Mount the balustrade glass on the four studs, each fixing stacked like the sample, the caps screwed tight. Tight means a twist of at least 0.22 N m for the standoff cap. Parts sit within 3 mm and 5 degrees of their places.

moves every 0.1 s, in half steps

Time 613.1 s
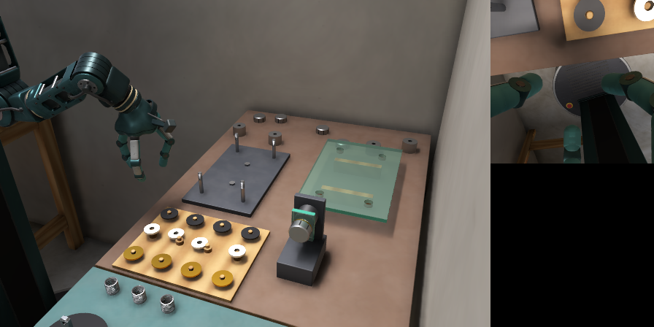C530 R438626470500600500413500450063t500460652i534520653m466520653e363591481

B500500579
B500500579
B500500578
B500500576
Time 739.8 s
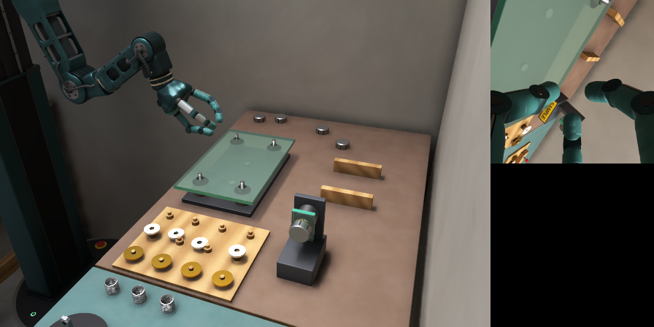C530 R476619501578554467549416479029t500477653i520511652m480511653e384603540

B554500501
B559500501
B563500501
B565500501
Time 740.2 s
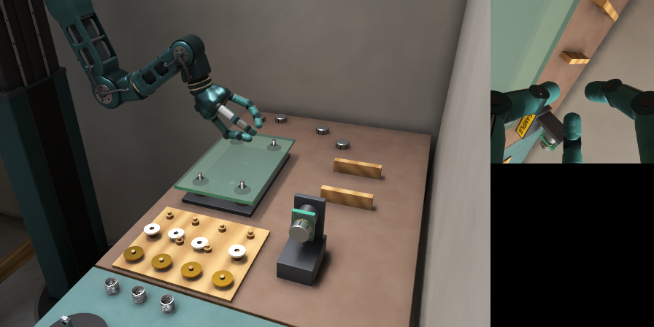C530 R502619492578554467550416479029t500477653i520511652m480511653e408603531

B564500500
B560500500
B555500501
B548500501
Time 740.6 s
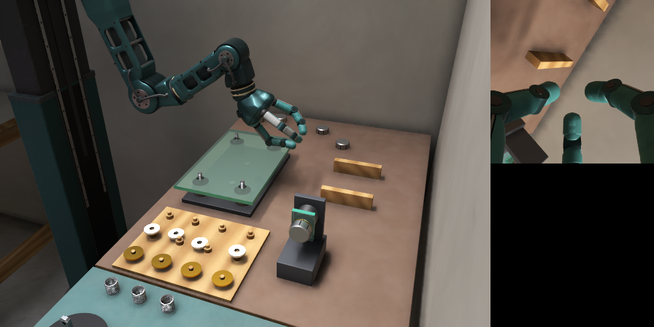C530 R527619482577554467550416479029t500477653i520511652m480511653e433603521

B540500500
B530500500
B518500500
B507500500
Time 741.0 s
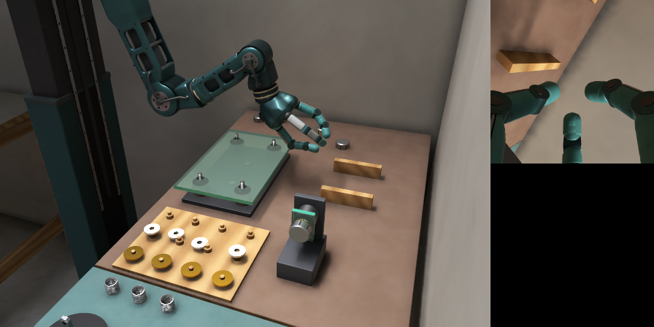C530 R538620478577554467550416479029t500477653i520511652m480511653e446603516

hold
hold
hold
hold
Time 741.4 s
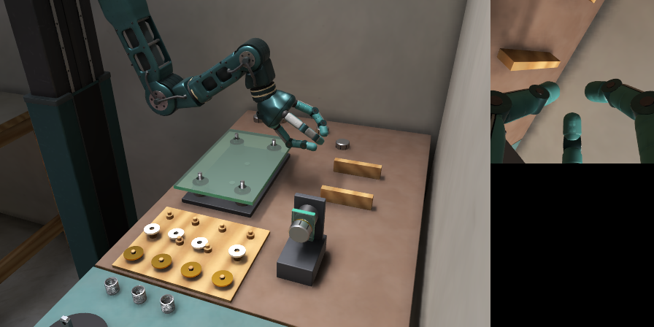C530 R536619479578554467550416479029t500477653i520511652m480511653e446603516

hold
Rt500497501i502501501m498501501
Rt500482504i515509504m485509504
Rt500464505i534520505m466520505
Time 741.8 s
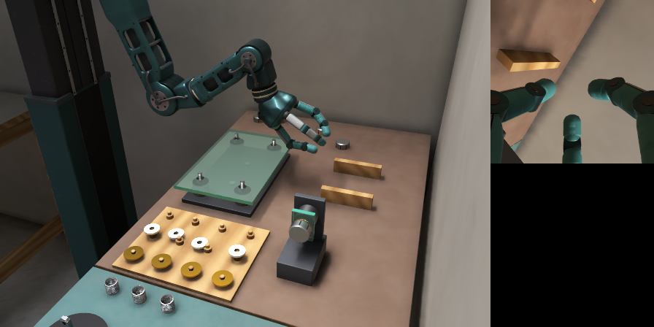C530 R537619479578554467550416479046t500468656i527515655m473516655e446603516

Rt500450501i546527500m454527500
Rt500458496i540523496m460523496
Rt500472494
Rt500486496
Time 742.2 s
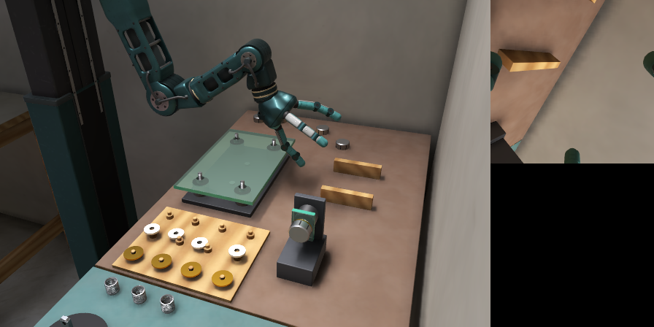C530 R537619479578554467550416479146t500419653i571541654m429541654e446603516

hold
hold
hold
R488500486505510497500t500506500i499499499m501499499
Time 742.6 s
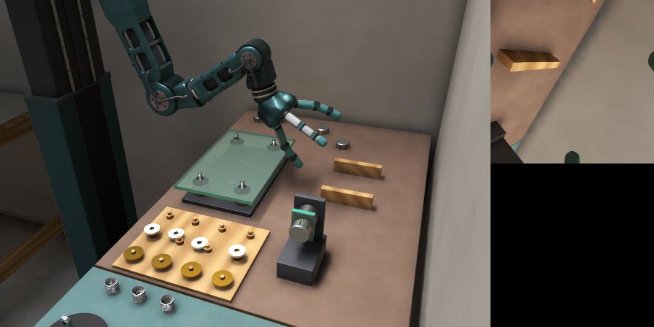C530 R536619478577554467549416478148t500414652i572542653m428542653e446603516

R475498471507522493500t500513500i494496499m506496499
R461498456510532492500t500513500i490494500m510494500
R449498446514540488500t500510500i490494500m510494500
R440500438517548487500t500506500i490494500m510494500
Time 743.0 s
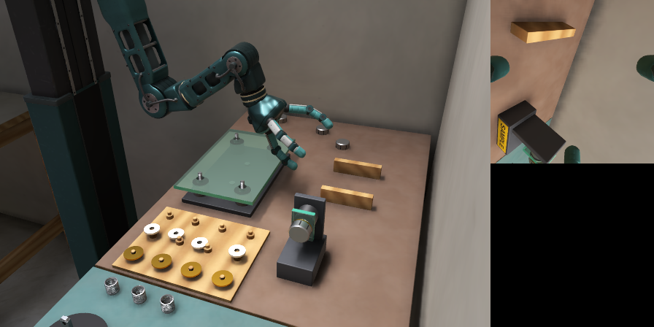C530 R527618467571552452534416459126t500429653i562536653m438536653e441604515

R433502435517552487500t500505500i490494500m510494500
R429504436519554487500t500504500i490494500m510494500
R428508440521554488500t500506500i490494500m510494500
R427508446521554486500t500507500i490494500m510494500
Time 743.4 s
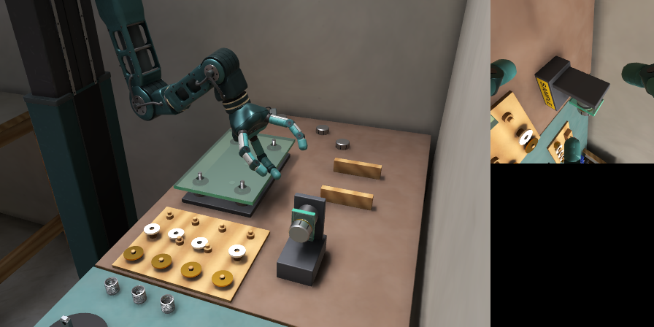C530 R510620453552555435505422438103t500436653i550529652m450529653e435605515

R426510451521554486500t500508500i490494500m510494500
R427512456521554486500t500508500i490494500m510494500
R427514458521554486500t500508500i490494495m510494495
R427514464523554486500t500509500i490494491m510494491
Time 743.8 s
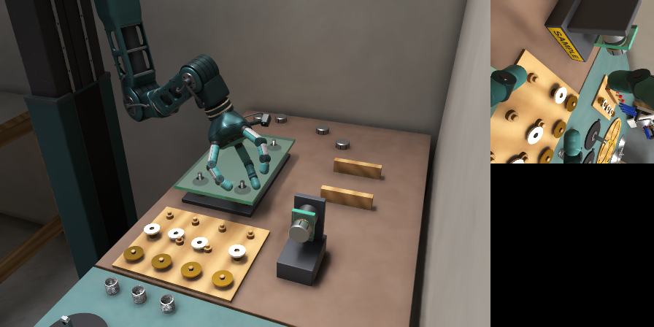C530 R493623443530562427469434431077t500446653i537522650m463522650e430606516

R429516468523554486500t500509500i490494487m510494487
R430516473523554486500t500511497i496498493m504498493
R431518477523554486500t500512491i496498493m504498493
R435518480523552486500t500512488i498499496m502499496
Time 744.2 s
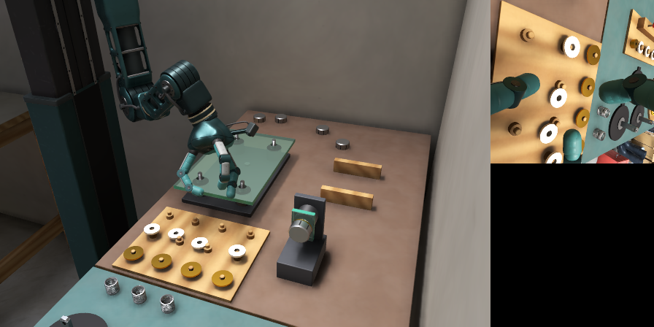C530 R477627438508573432435452441056t500460647i530517639m470517639e428606515

R436520484525552486500t500510488i499499499m501499499
R439518487525552484500t500510496i493496496m507496496
R443518489525552484500t500498502i499500499m501500499
R445518492525552484500t500499499
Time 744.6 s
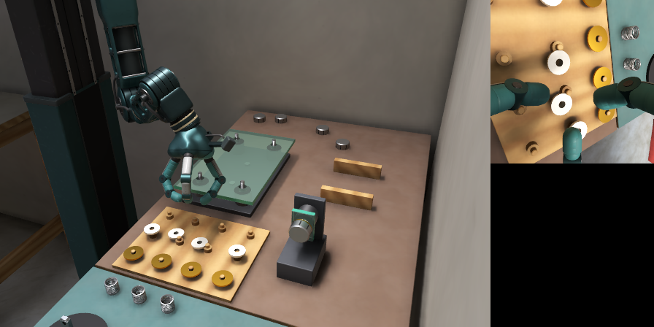C530 R463631435493585448411471464045t500467642i526515636m474515636e426606513

R446518494526550482500t500499495
R450516495526550482500t500502495
R454516495526550482500
R458514496526550482500
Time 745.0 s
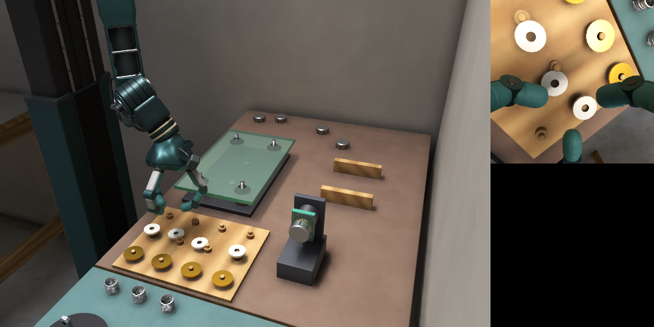C530 R452635435490595469401488497047t500468637i528516637m472516637e424606510

R460514497526548482500
R466514496523544484500
R470512496523538486500
R476510498521532488500
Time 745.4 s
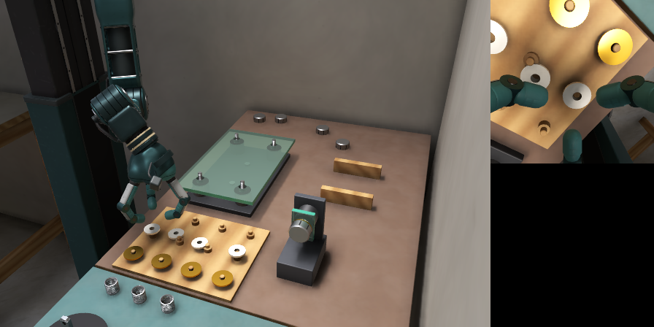C530 R445638435495599490404498528047t500468637i528516637m472516637e423605507

R482508499516526491500
R489508502512518492500
R497508506509512494500
R499504504507506497500
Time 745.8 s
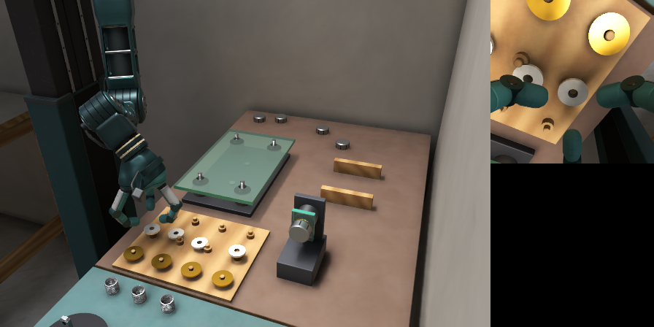C530 R443640436500600500408500540047t500468637i528516637m472516637e422605505

R500500502
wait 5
R498500500
hold
hold
hold
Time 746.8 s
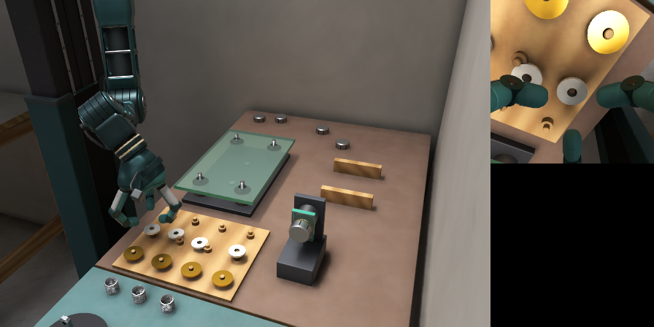C530 R443640436500600500408500540047t500468637i528516637m472516637e421605505

R500520502t500504500i496497500m505497500
R499538504
R499538504i496497500
R500526500t500504500i496497500m505497500
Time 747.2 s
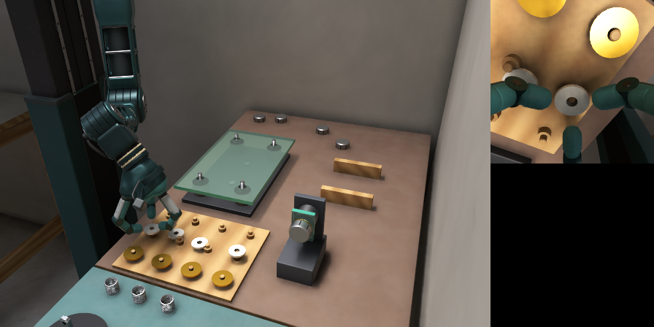C530 R443646436500600500408500540039t500472637i524514637m477513637e421605507

R500514500t500505500i496497500m505497500
R500506500i496497500
Rt500504500i496497500m505497500
R500502500t500503500i496497500m505497500
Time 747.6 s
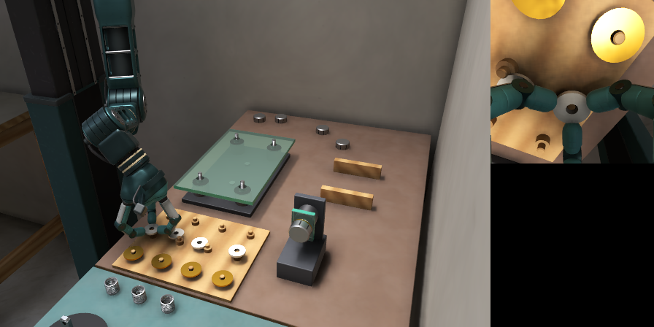C530 R443648436500600500408500540029t500476637i519511637m481511637e421605507

Rt500499499i499500499m501499499
Rt500501498i497498497m503498497
Rt500502498i495497497m505497496
Rm504498498
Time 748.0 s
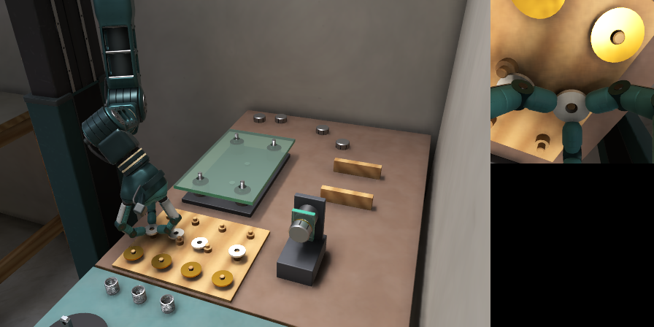C530 R443648436500600500408500540028t500476636i519511636m482510636e421605507

R500498500m504497498
R502482500t500503499i495497497m505497497
R505462505
R515452527500494500500m504497497
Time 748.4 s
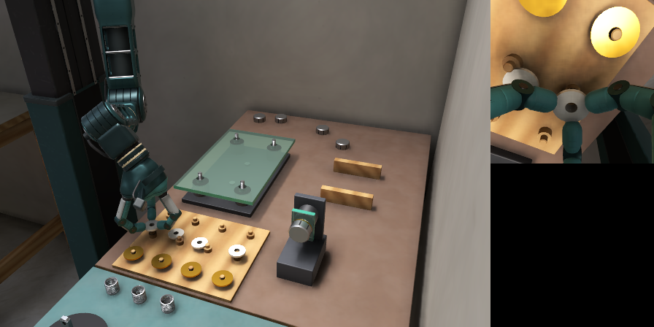C530 R443644437500600500408500540027t500476636i519511636m482510636e421605507

R529452550500488500500
R540452569500484500500m505497497
R546452578500480500500i495496497
R548456580502478500500t500504498i494496496m506496496
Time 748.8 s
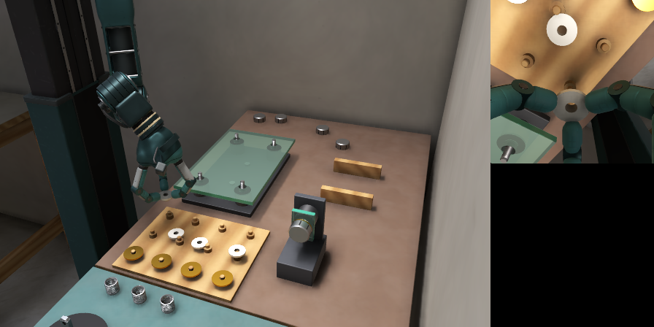C530 R452633450500600499404500529027t500476636i519511636m482510636e422606513

R548462578502476500500i494496496
R543466573502476498500i494496496m506496496
R540472569502476498500i494496496m506496496
R534478557500480498500i494496496m506496496
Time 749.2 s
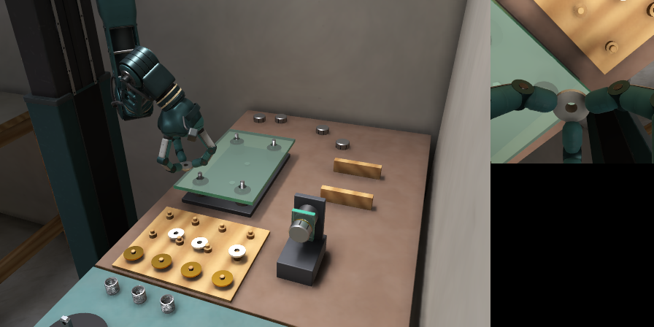C530 R461626467500600500401500511027t500476636i519511636m482510636e423607518

R528486546500482500500i494496496m506496496
R520496534502486500500i495496497m505496497
R514502523502490498500t500503498i496497497m504497497
R506502509i496497497
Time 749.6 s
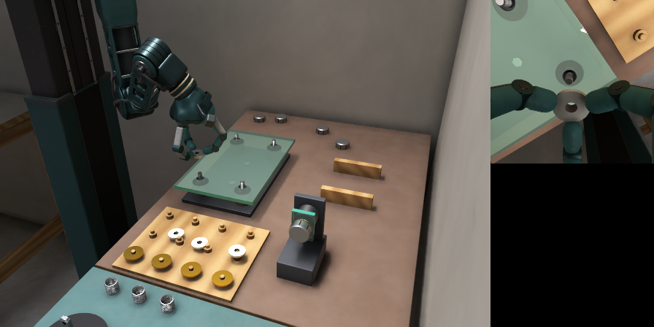C530 R466624475500600500400500500027t500476636i519511636m482510636e423607520

R502500502i496497497m504497497
Ri496497497
hold
R500506500
R500536500
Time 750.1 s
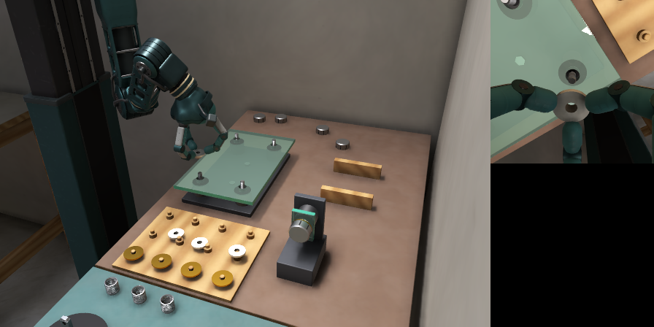C530 R466625475501600500400501500027t500476636i519511636m482510636e423607521

R500564500
R500552502
R500524502i495496497m505496497
R500512500i496496498m504497498
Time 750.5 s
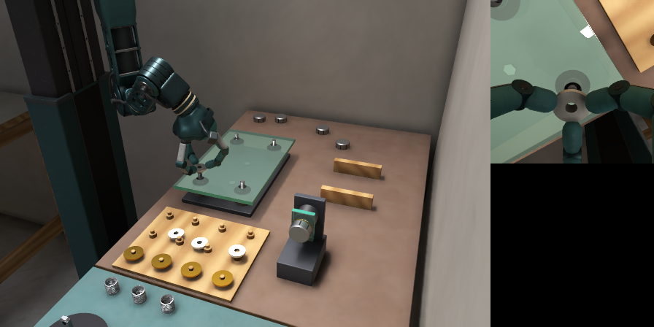C530 R466635475501600500400501500027t500476636i519511636m482510636e420608526

R500512500i496496498m504497498
R500516500i496496497m504497497
R498522500i496496497m504496497
R498522500i496496497m504496498
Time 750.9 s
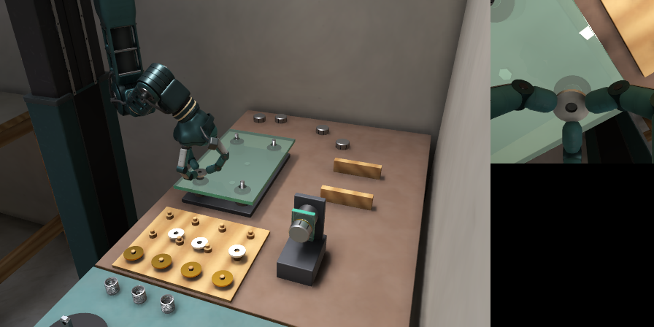C530 R466638475501600500400501500027t500476636i519511636m482510636e419608528

R500520500i496496497m504496498
Ri496496497m504496497
R500504500i496496497m504496497
Ri495495497m504496497
Ri495495496m505495496
Ri496496497m504496497
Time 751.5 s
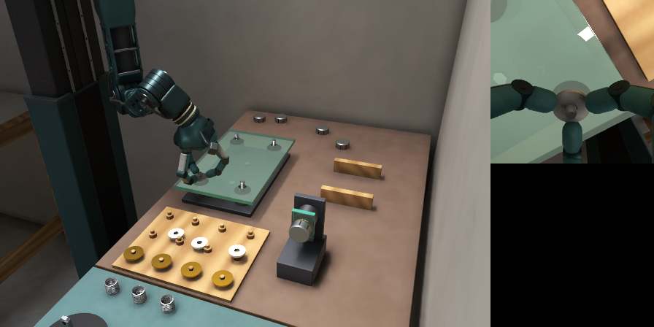C530 R466641475501600500400501500027t500476636i519511636m482510636e418607529

R500502500500502500500t500501499i498499499m501499499
R500502500500504500500t500499500i501500500m499500500
R500502500500506502500t500498500i501501500m499501500
R502500500t500497500i502501500m498501500
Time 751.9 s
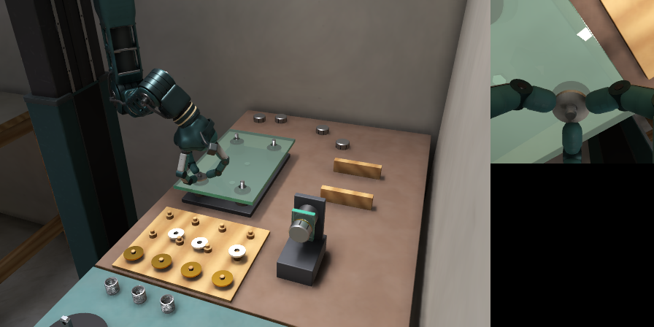C530 R466641475500600500400500503029t500475636i519511636m482511636e418608529

R502486500500502500500t500497500i503502500m497502500
R499470496500502500500t500495500i506503500m493504500
R493464480500504500500t500494501i507504501m492505501
R489470461502506500500
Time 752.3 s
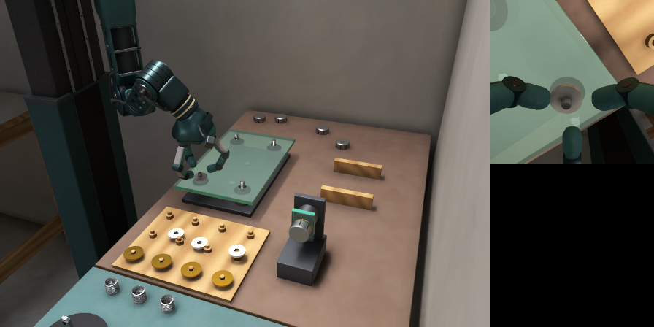C530 R465635473500600500400500505043t500469636i525515636m475515636e420608527

R486486434500506500500
R482502413500506500500i502501500m498501500
R477512404
R477516404500502500500
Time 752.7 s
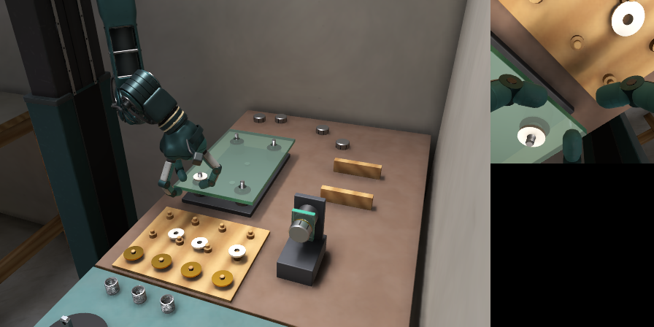C530 R461636454500600500400500509048t500467637i528516636m472516637e424606514

R479518415
R481518425
R485518438498498502500
R489518451
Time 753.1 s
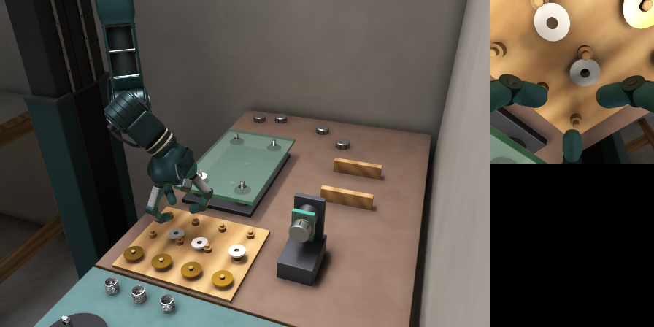C530 R457640438500600500400500508048t500467637i528516636m472516637e425604501

R492518468
R493516480
R498508489
hold
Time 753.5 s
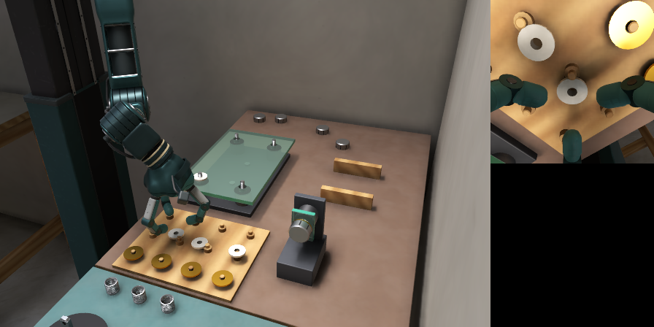C530 R456642434500600500400500508048t500467637i528516636m472516637e426602498

hold
R500500502
R500504502t500503500i498499500m502499500
R498520500t500505500i496498500m504498500
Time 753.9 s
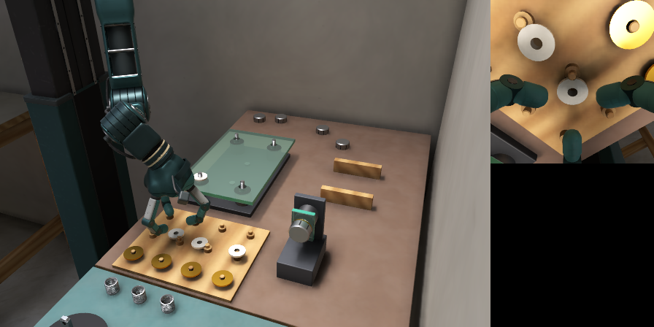C530 R456643434500600500400500508046t500469637i527516636m473516637e425603498

R498534500m504497500
R500534500t500504500i496498500m504497500
R500526500t500505500i496498500m504497500
R500514500t500505500i496498500m504497500
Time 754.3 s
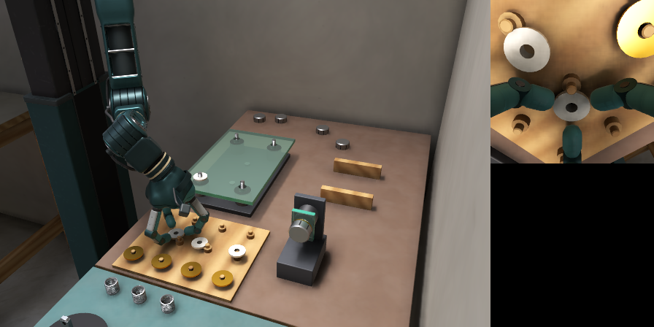C530 R456650434500600500400500508035t500475637i522513636m478513637e425603499

R500506500i496498500m504497500
Rt500503500i496498500m504497500
R500502500t500503500i496498500m504497500
Rt500503500i496497500m501500500
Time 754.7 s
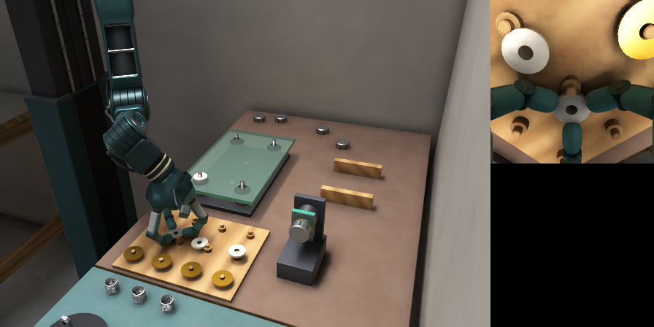C530 R456650434500600500400500508028t500478637i519511637m481511637e425603500

Rt500500498i498499498m503498498
Rt500502497i496497496m505497496
Ri496498497
R502498502t500502499
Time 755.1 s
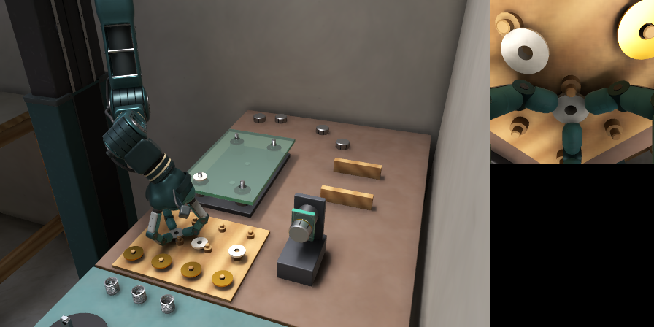C530 R456650434500600500400500508027t500477636i518511635m481511636e425603499

R502480502m506497497
R503460507m505497497
R511452530502496500500
R522454559502494500500
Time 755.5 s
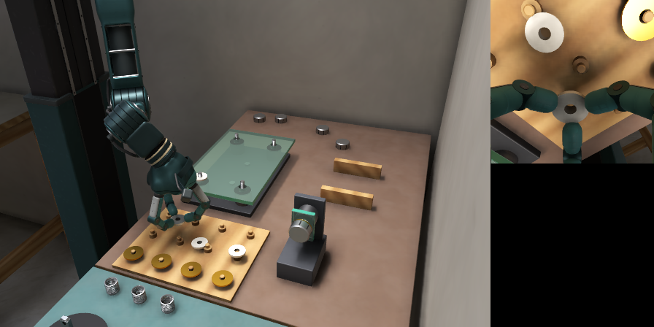C530 R458642439500600500400500506027t500477636i518511636m481511636e425603500

R530458581502492500500t500503498
R531464593502488500500t500504498i496497498m506496497
R533470598502486500500i495497497m507495496
R535472598502486500500m507495496
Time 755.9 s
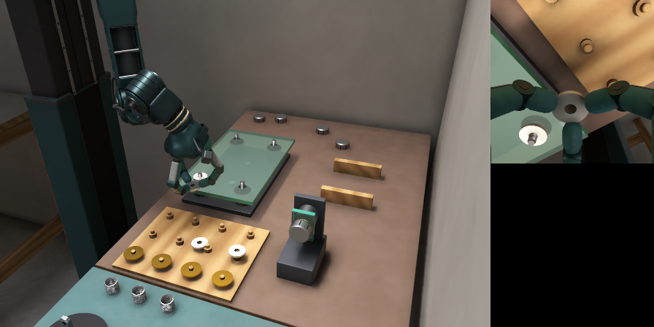C530 R465634459499600501400499497027t500477636i518511636m481511636e425606512

R535476598502482500500
R535478598504480501500
R536478598504478501500m507495496
R536480598502474500500
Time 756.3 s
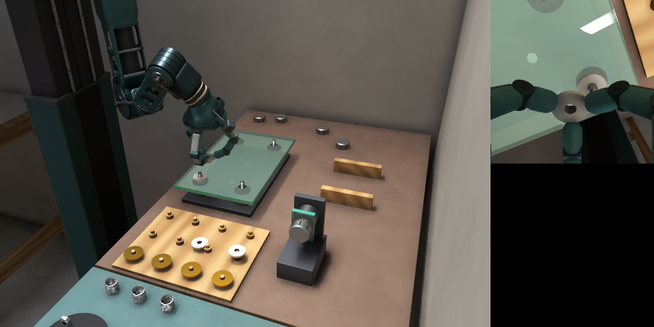C530 R473629481498600501402499481027t500477636i518511636m481511637e424607521

R536482598502472500500i495496497m507495496
R536484598504470501500m507495495
R536484598504468501500m507495495
R535486598502468500500m507495495
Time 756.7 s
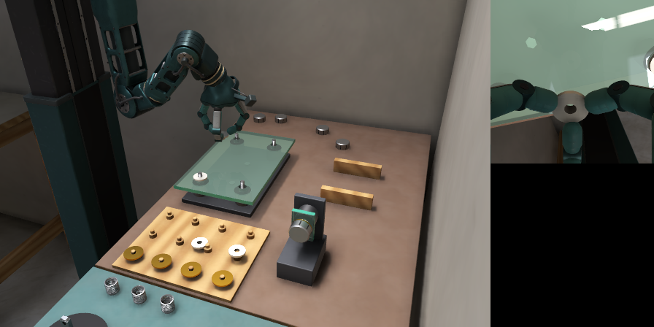C530 R480625503497600501409498459027t500477636i518511636m481511637e423607524

R534488592502468500500i495496497m507494495
R531490583504470501500i495496497m507494495
R528494570504476501500i495496497m507494495
R522498557502482500500i495496497m507494495
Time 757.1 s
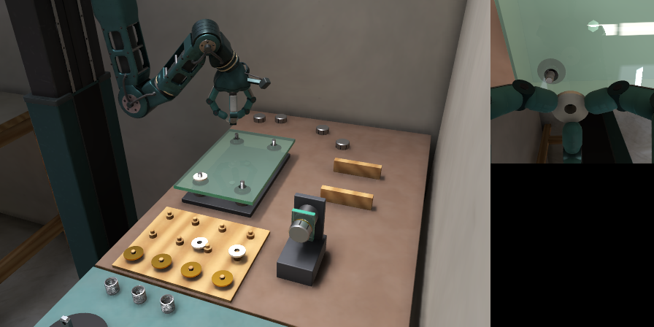C530 R486624521495600501419497441027t500477636i518511636m481511637e425607525

R517502540502486498500i495496497m507494495
R511506527502492498500i496497498m505495496
R505504515500496500500t500503498i497497498m504495496
Ri497497498m504495496
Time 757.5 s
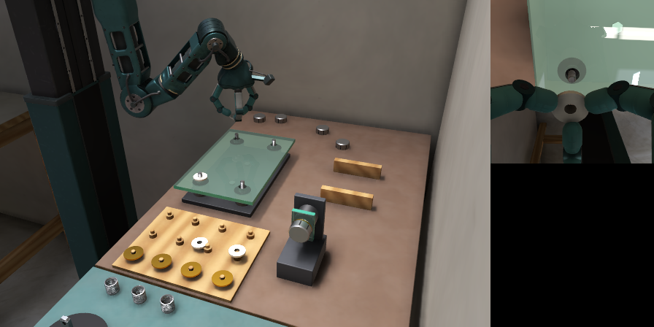C530 R488624526495600501423497437027t500477636i518511636m481511636e426607525

Ri498497498m504495496
Ri498497498m504495496
R500506498i498497498m504495496
R498536498499500496500i498497499m504495497
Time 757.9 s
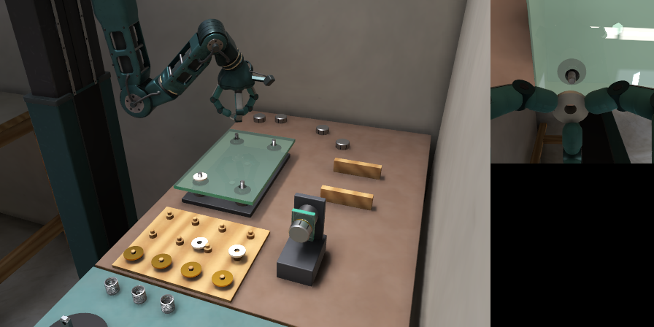C530 R488626525496600501422498437027t500477636i518511636m481511636e426607525

R496562497497500493500i498497498m504495497
R496550497497500495500i497497498m505495497
R498524500t500504498i497497497m505494496
R502512500i496496497m506494496
